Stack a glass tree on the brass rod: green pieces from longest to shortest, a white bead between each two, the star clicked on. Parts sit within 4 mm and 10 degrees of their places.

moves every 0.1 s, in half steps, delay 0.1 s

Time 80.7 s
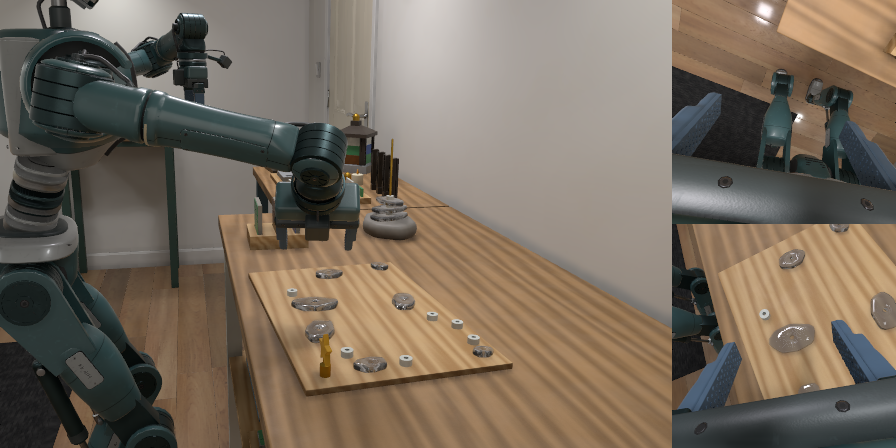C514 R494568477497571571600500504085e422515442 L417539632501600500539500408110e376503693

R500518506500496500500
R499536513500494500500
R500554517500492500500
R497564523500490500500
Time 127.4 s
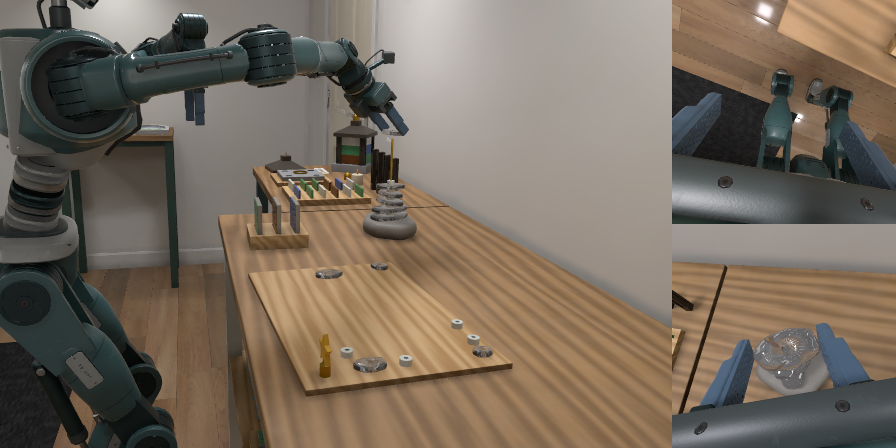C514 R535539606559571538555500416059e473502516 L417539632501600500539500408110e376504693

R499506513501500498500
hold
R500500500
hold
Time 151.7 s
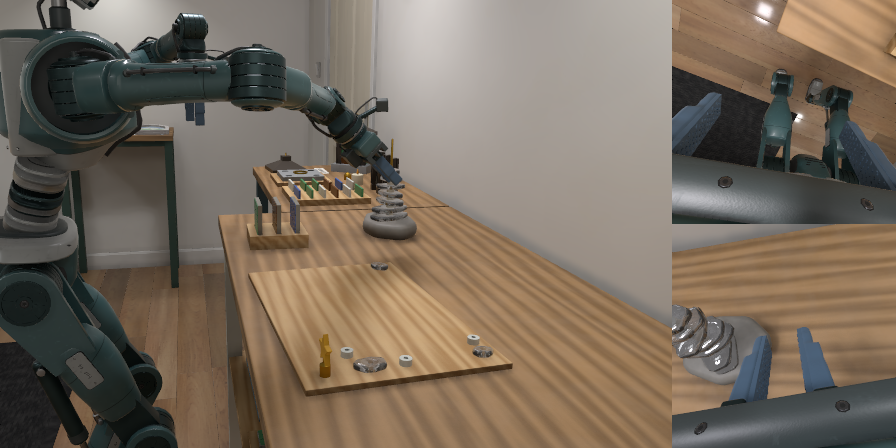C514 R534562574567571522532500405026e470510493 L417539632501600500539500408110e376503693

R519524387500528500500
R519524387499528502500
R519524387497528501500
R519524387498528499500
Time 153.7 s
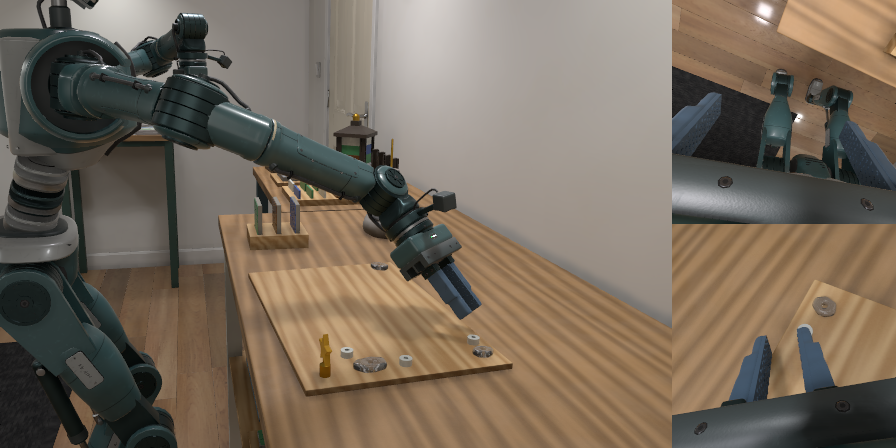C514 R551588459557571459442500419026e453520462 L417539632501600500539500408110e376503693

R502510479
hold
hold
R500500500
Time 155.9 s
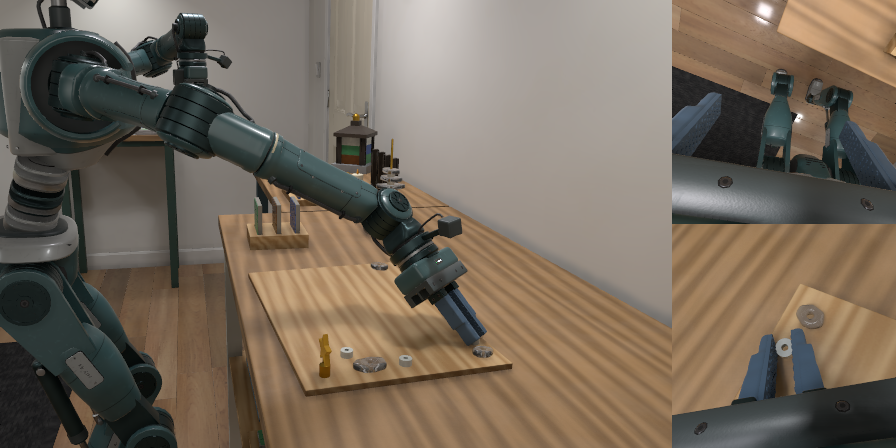C514 R552594453558571459442500419015e454523463 L417539632501600500539500408110e376503693

R502460512500498500500e495480491
R498446527500494500500e491476486
R496446554500488500500e485480483
R493456577500482500500e491484490
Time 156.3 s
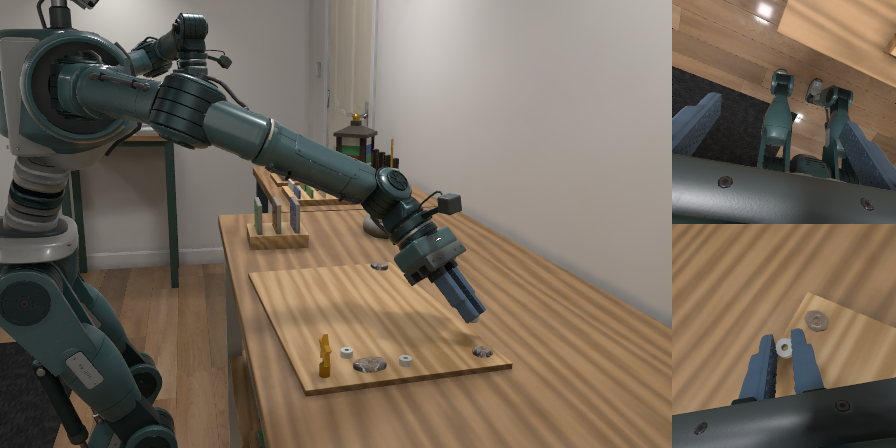C514 R551586457559571461444500417015e452519461 L417539632501600500539500408110e376503693

R493462594500478500500
R492462602500474500500
R490464606500474500500
R490462606500474500500
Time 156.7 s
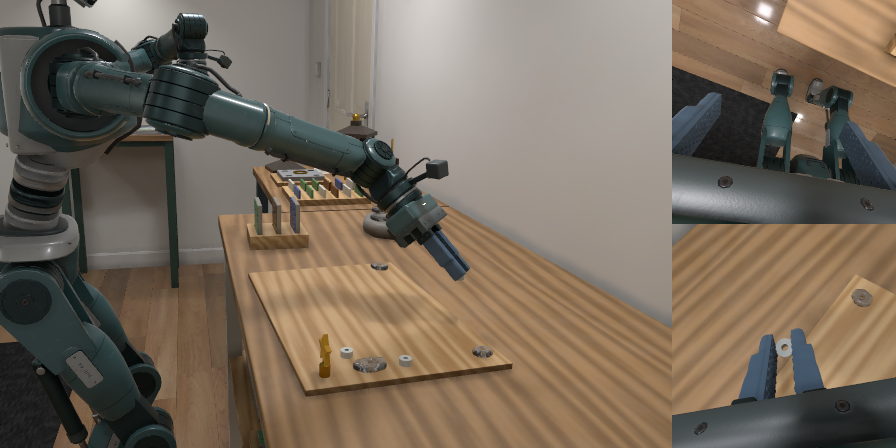C514 R550577477565570471459500409015e451516460 L417539632501600500539500408110e376502693

R491462604500474500500
R490462606502474501500e516484515 Le501500498
R490464606502476501500
R490462606500476500500
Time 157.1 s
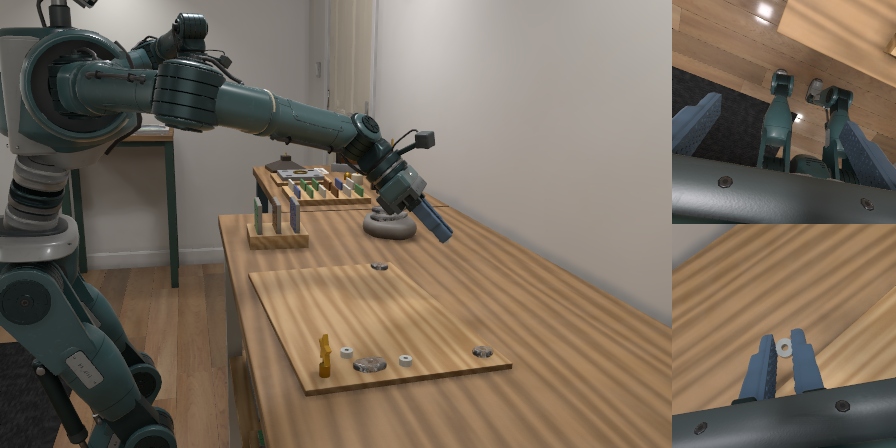C514 R547569500569571484477500403015e453514461 L417539632501600500539500408110e376503693

R488462605500474500500
R488462605500474500500
R488462605500474500500e525484534
R488462605500474500500e525480536
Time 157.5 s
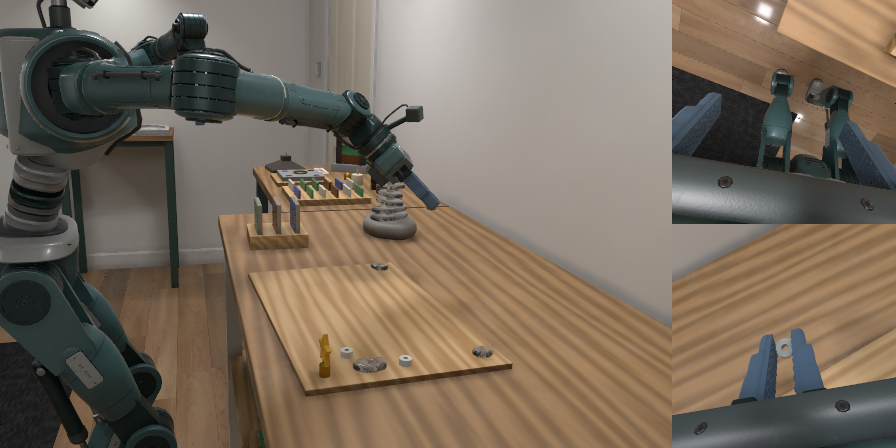C514 R545561523571571497496500400015e457512467 L417539632501600500539500408110e376503693

R489462603502474501500e524480537
R489462603502476501500
R488462605500476500500
R488462605500474500500
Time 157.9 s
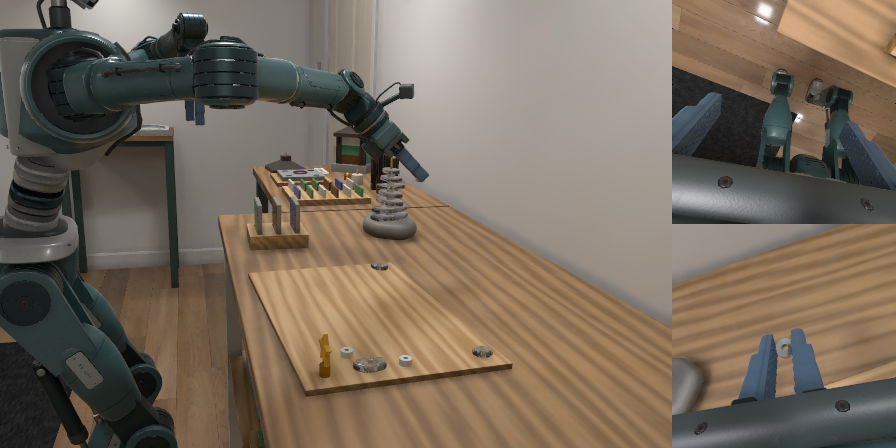C514 R542552545570571510515500401015e463508475 L417539632501600500539500408110e376503693

R489462603500474500500
R486462604500474500500e521476556
R486464604500476500500
R486464606500476500500
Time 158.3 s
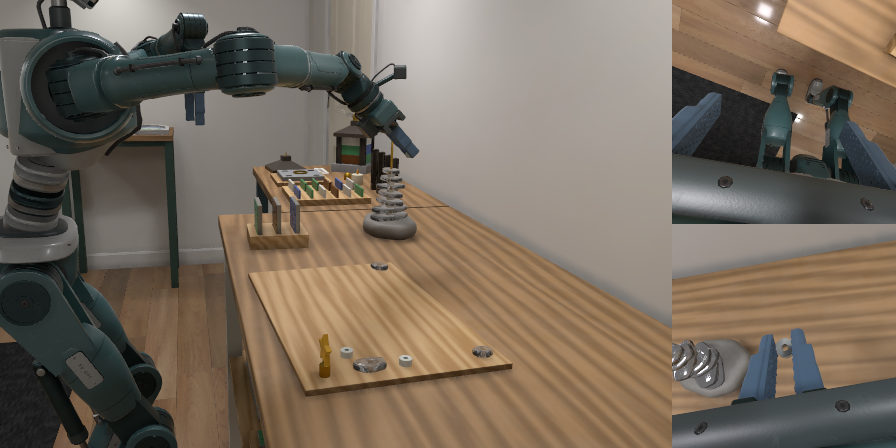C514 R540544567567571523533500406015e468504487 L417539632501600500539500408110e376503693

R486470606502476501500
R488476607503478499500
R488486605501482498500
R488494601500484500500
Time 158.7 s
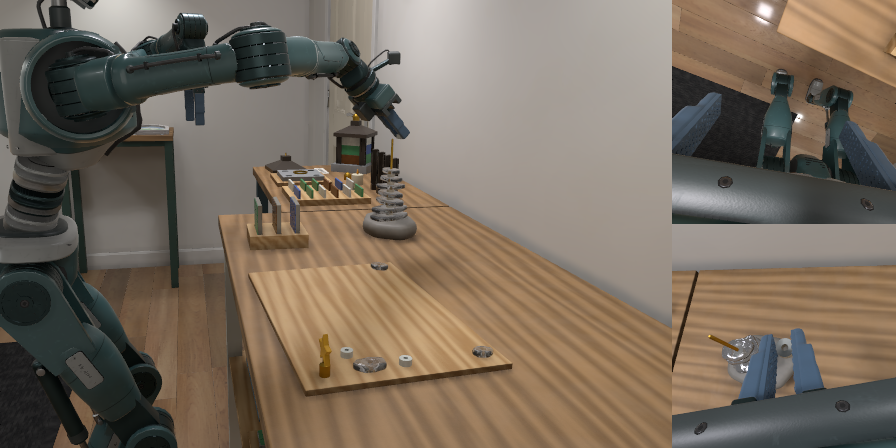C514 R537538590562571534548500412015e472502501 L417539632501600500539500408110e376503693

R489502582500488500500
R493508562500492500500
R495510541e499500534
R496510526e499498523
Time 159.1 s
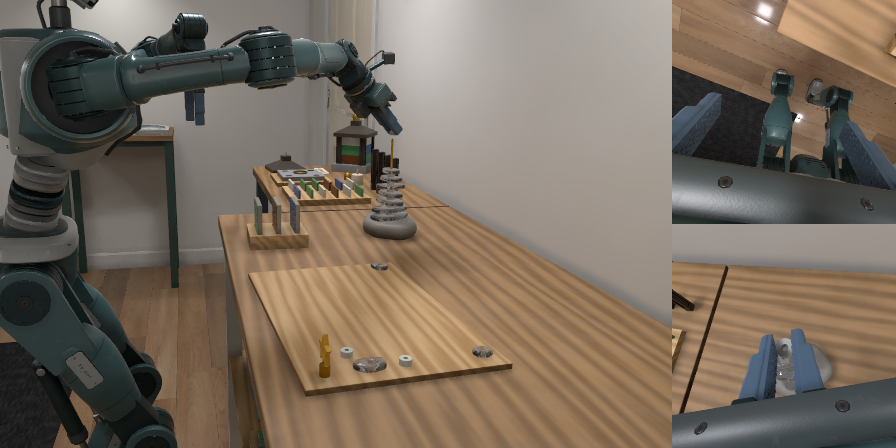C514 R535539607559571539555500417015e473502516 L417539632501600500539500408110e376503693

hold
R501504503
hold
R500500500
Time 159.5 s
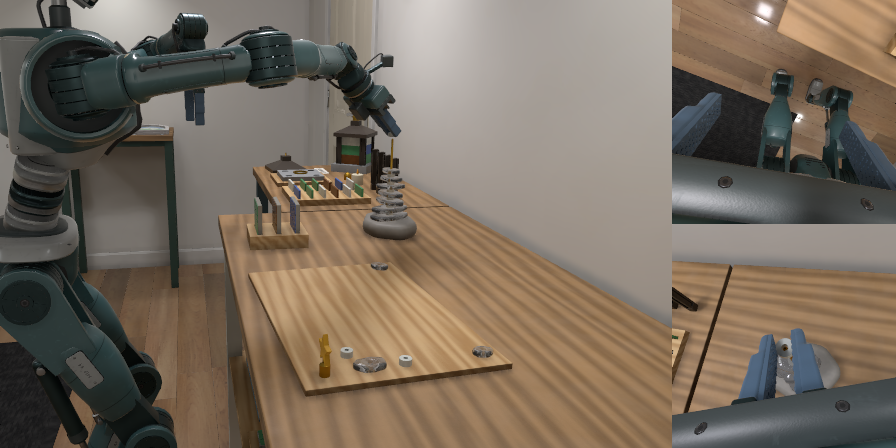C514 R535540609559571539555500417015e473502519 L417539632501600500539500408110e376503693

hold
R501502503
R502504505
R501508503
R500510500
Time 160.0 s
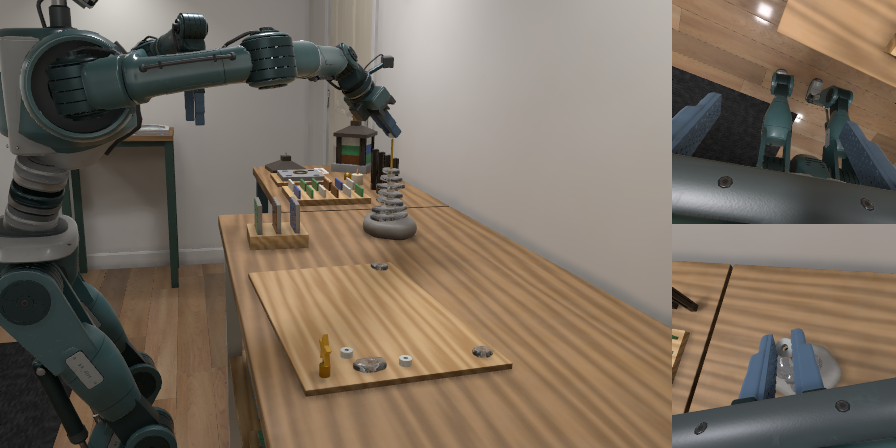C514 R535541610559571539555500417015e473502520 L417539632501600500539500408110e376503693

R500516500
R500524500
R500542500
R500558500
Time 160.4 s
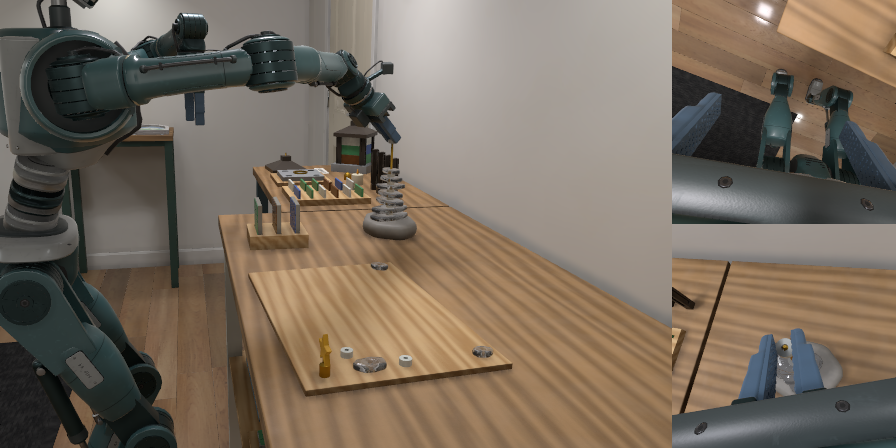C514 R535545610559571539555500417015e473504520 L417539632501600500539500408110e376503693

R500562500
R500556500
R500538500
R500520500
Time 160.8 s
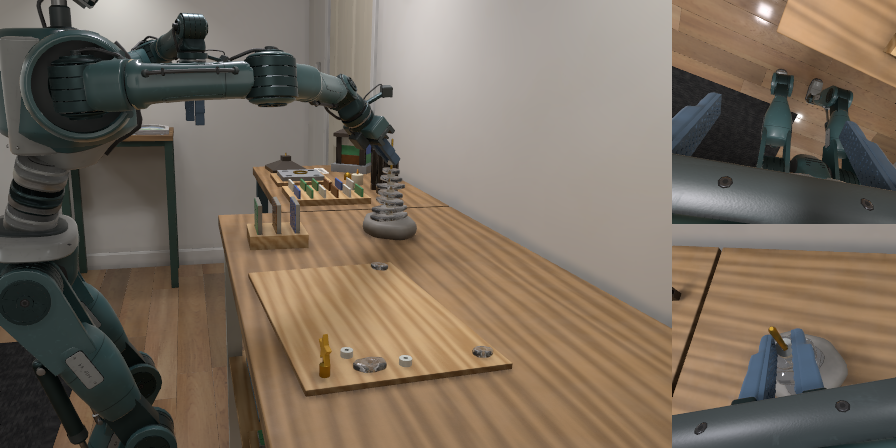C514 R535557610559571539555500416015e474510520 L417539632501600500539500408110e376503693

R500508500
hold
hold
R500502500500500500511
hold
